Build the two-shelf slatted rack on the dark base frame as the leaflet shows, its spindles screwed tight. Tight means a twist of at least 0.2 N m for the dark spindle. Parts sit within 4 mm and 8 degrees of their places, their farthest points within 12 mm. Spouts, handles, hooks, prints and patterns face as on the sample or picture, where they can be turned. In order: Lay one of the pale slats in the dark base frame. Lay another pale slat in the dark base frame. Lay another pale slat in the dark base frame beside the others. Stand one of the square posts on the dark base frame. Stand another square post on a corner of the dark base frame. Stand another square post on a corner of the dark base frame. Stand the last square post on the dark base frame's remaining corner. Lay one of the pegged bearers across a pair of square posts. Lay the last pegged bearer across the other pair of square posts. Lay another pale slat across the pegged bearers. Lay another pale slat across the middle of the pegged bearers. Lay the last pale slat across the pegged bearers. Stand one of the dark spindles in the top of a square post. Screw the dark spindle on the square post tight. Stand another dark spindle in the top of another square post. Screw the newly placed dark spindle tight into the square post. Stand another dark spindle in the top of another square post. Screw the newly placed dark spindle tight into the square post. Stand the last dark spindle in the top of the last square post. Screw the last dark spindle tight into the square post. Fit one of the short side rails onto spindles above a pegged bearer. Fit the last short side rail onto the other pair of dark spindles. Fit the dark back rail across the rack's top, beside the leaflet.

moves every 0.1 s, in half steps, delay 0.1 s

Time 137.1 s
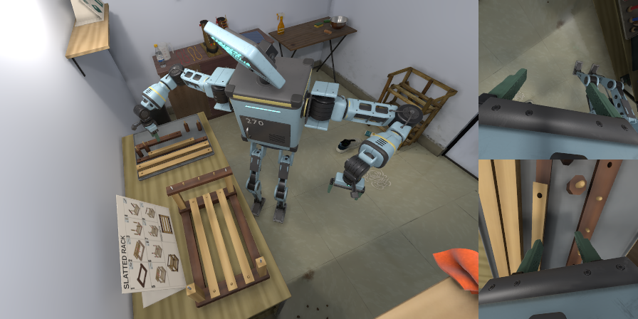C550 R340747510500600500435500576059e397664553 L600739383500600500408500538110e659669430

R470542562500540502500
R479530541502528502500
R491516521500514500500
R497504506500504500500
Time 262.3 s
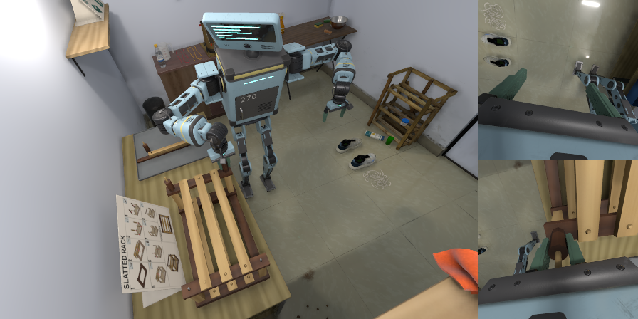C550 R464708410501600500404501470029e398664450 L624740517500600500404500471110e640669591

R500500500500612500500
R500500500500614500500
R500500500500614498500e500498500
R500500500500612498500
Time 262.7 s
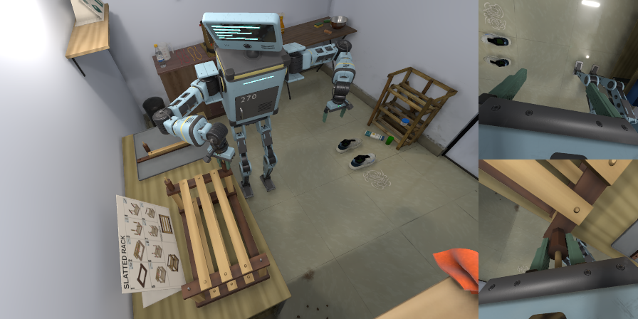C550 R464708410501600501414500552029e399664450 L624740517500600500404500471110e640669591

R500500500500612500500
R500500500500614500500e500496500
R500500500500612498500
R500500500500576500500
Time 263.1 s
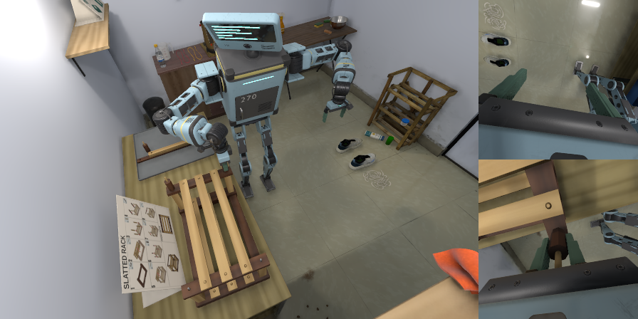C550 R464708410501600501481499598029e398664450 L624740517500600500404500471110e640669591

R500500500500530500500
hold
hold
R500500500500500500510
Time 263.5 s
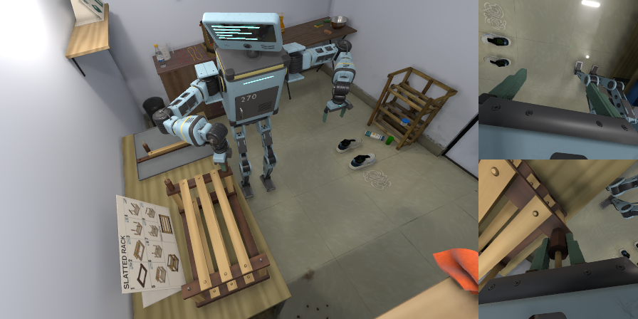C550 R464708410501600501516499599029e398664450 L624740517500600500404500471110e640669591

R500500500500500500509
hold
hold
R500500500500482500500
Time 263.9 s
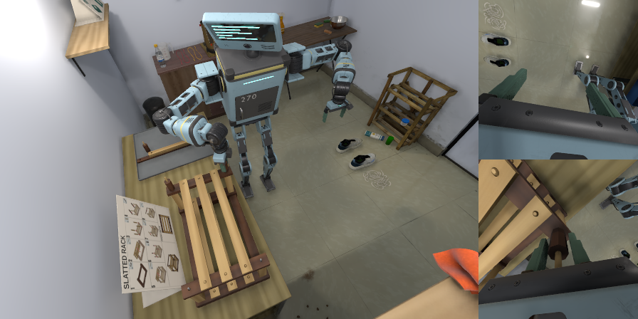C550 R464708410501600501516499599038e398664450 L624740517500600500404500471110e640669591

R500500500500438500500
R500500500500402500500
R500500500500390500500e500496500
R500500500498388500500
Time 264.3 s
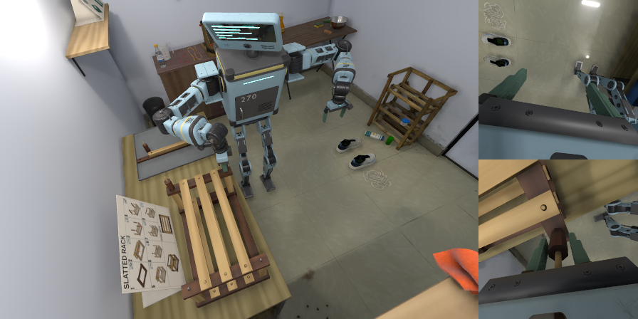C550 R464708410501600501475499597038e399664450 L624740517500600500404500471110e640669591

R500500500498386500500
R500500500500388500500
R500500500500388500500e500498500
R500500500500386500500
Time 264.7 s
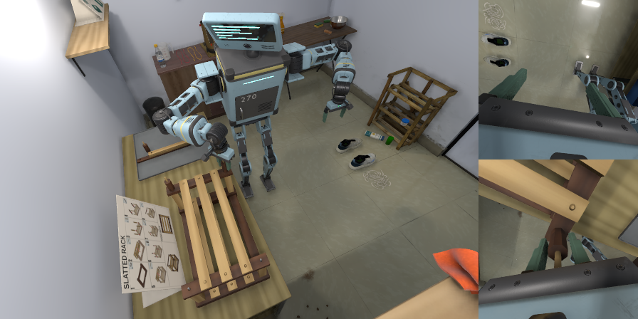C550 R464708410502600501407501537038e398664450 L624740517500600500404500471110e640669591

R500500500500386500500
R500500500500386500500
R500500500498386502500e500496500
R500500500498386500500
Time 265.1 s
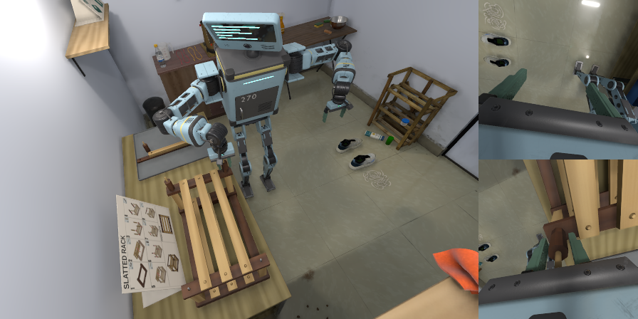C550 R464708410502600501407502464038e398665450 L624740517500600500404500471110e640669591

R500500500500388500500
R500500500500388500500
R500500498498388500500e500498500
R500500500498386500500
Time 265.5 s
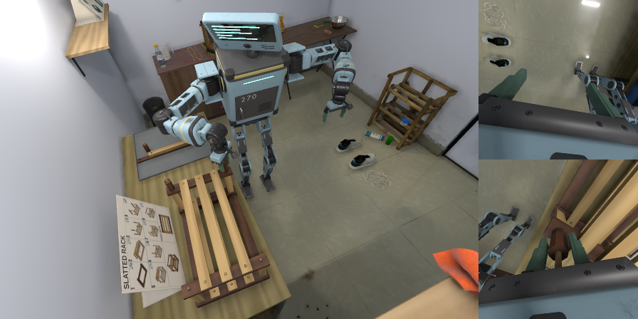C550 R464708410502600501465502406038e398665450 L624740517500600500404500471110e640669591

R500500500498386502500
R500500500500388502500
R500500500500388500500e500496500
R500500500500388500500
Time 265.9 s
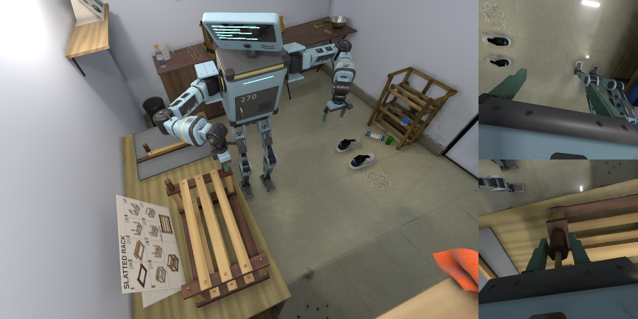C550 R464708410501600501547500412038e399665450 L624740517500600500404500471110e640669591

R500500500498388500500
R500500500500386500500
R500500500500386500500e500498500
R500500500498386500500
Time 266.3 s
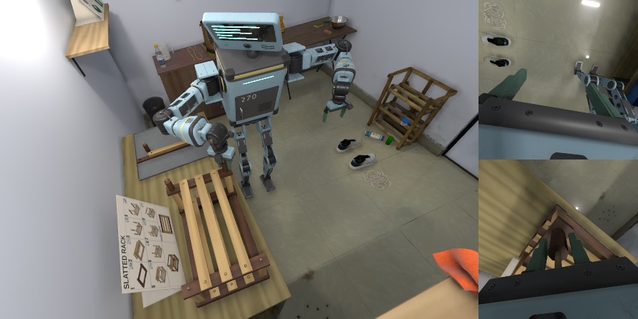C550 R464708410501600501599499487038e399665450 L624740517500600500404500471110e640669591

R500500500498388500500
R500500500500406500487
R500500500500448500500
R500500500500484500500
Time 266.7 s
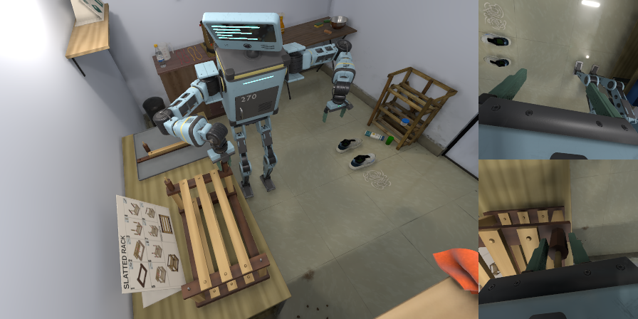C550 R464708410501600501585498553033e399665450 L624740517500600500404500471110e640669591

R500500500500498500500
R500500500500518500500
R500500500500560500500e500494500
R500500500500598500500
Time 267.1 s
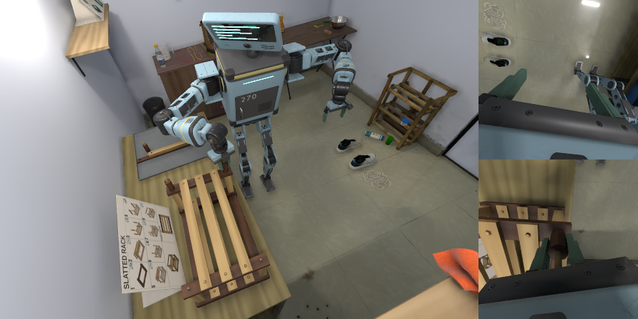C550 R464708410501600501587498550029e399665450 L624740517500600500404500471110e640669591

R500500500500612500500
R500500500500612500500e500498500
R500500500500612500500
R500500500502614500500
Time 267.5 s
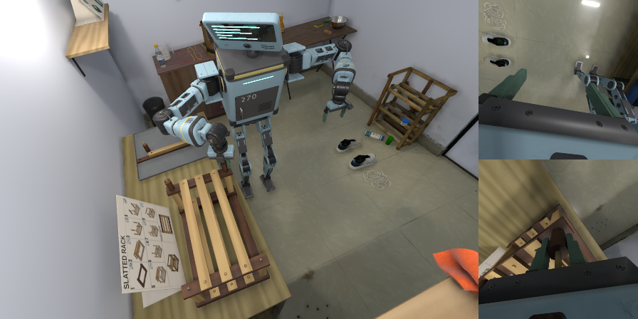C550 R464708410501600501598499481029e398665450 L624740517500600500404500471110e640669591

R500500500502614500500e500498500
R500500500500612500500
R500500500500614500500
R500500500500614500500e500498500
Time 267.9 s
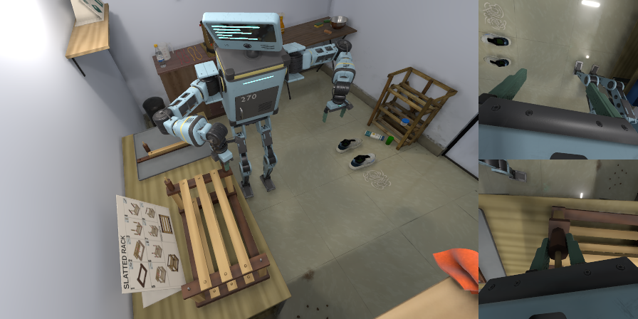C550 R464708410501600501551500414029e398665450 L624740517500600500404500471110e640669591

R500500500500614500500
R500500500500614498500
R500500500500612498500e500496500
R500500500502612500500
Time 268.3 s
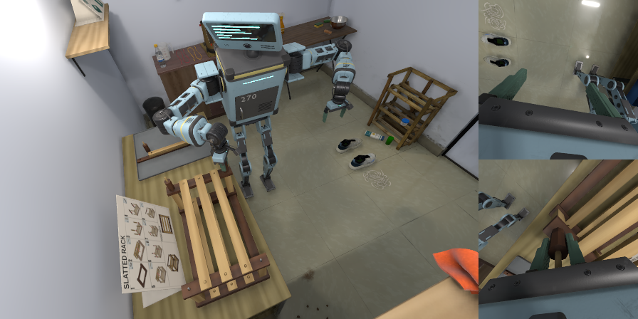C550 R464708410501600500469501405029e398665450 L624740517500600500404500471110e640669591

R500500500500614500500
R500500500500614498500
R500500500500614498500e500496500
R500500500500614500500
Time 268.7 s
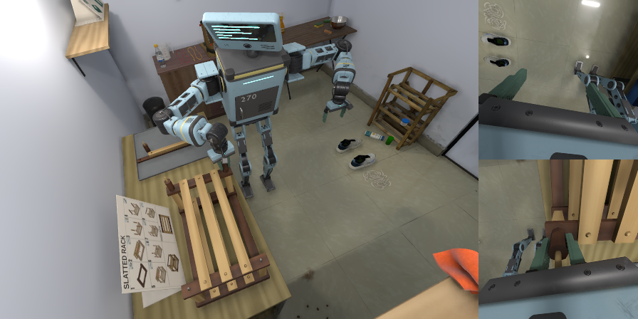C550 R464708410501600500408501460029e398665450 L624740517500600500404500471110e640669591

R500500500500612498500
R500500500500612498500
R500500500500614498500e500496500
R500500500500614498500
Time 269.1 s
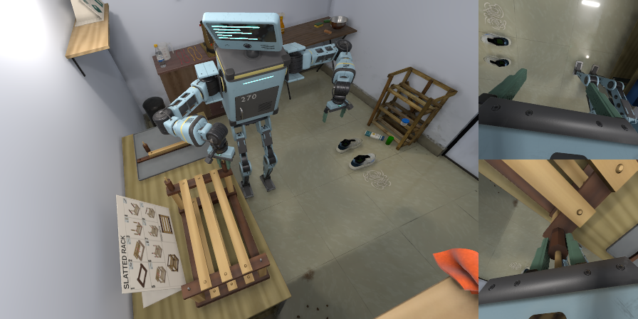C550 R464708410501600500409501542029e398665450 L624740517500600500404500471110e640669591

R500500500500614498500
R500500500500612498500e500498500
R500500500500612498500
R500500500500596498500
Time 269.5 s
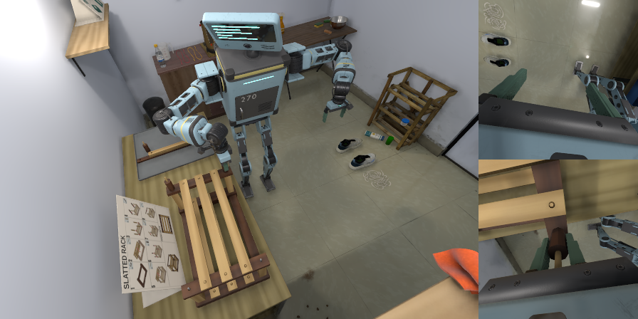C550 R464708410501600501472500596029e399664450 L624740517500600500404500471110e640669591

R500500500500552500500
R500500500500516500500
hold
hold
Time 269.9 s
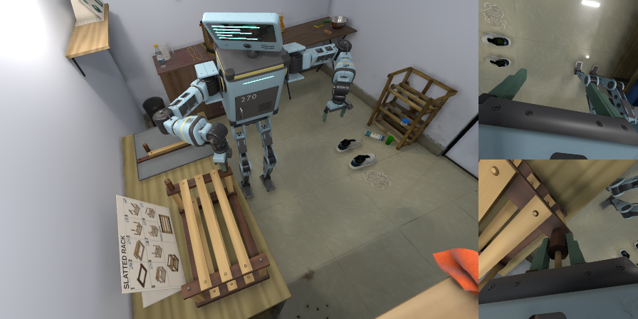C550 R464708410501600501516499599029e399664450 L624740517500600500404500471110e640669591

R500500500500498500510
R500500500500498500509
R500500500500500500500
hold
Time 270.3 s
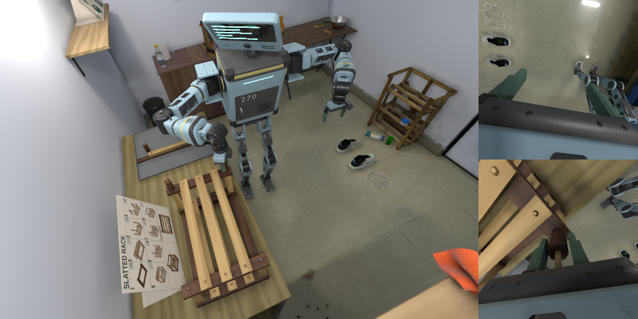C550 R464708410501600501515499599038e399664450 L624740517500600500404500471110e640669591

R500500500500482500500
R500500500500440500500e498496502
R500500500500404500500
R500500500500390500500
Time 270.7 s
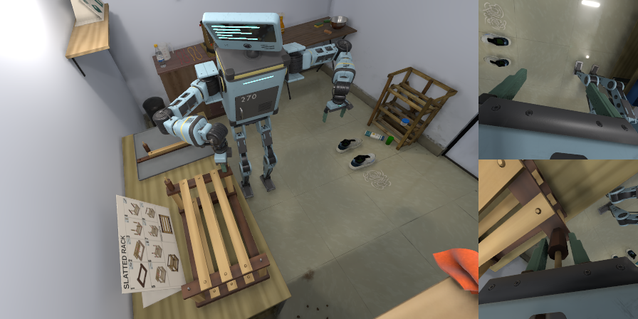C550 R464708410501600501486499599038e399664450 L624740517500600500404500471110e640669591

R500502500500386500500
R500500500498386500500e500496500
R500500500498386500500
R500498500500388500500
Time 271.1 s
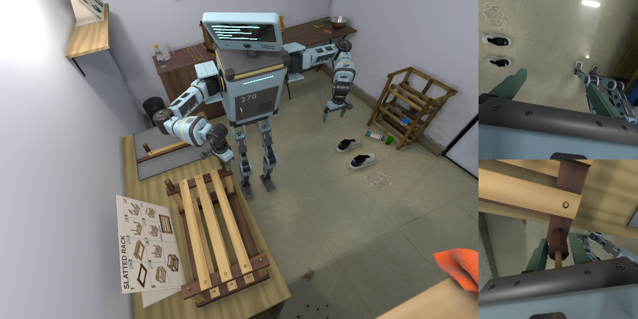C550 R464709410501600501423501564038e398664450 L624740517500600500404500471110e640669591

R500500500500388500500
R500500500500386500500e500498500
R498500500500386502500
R500500500498388500500
